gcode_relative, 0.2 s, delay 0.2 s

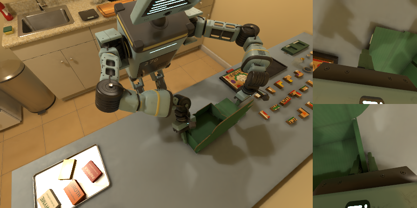R 592 -114 885, 55 -8 -83, 4 -99 12, 19. L 564 280 884, 0 1 -100, 7 -100 -1, 0. Base. Camera 747 -371 1584, -50 27 -82, 50 87 -2

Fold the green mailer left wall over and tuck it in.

T1 G91 G1 X0.0 Y0.0 Z0.0 A0.0 B0.0 C0.0 S18.1
T2 G91 G1 X0.5 Y-7.0 Z8.5 A-8.2 B-0.7 C0.2 S0.3
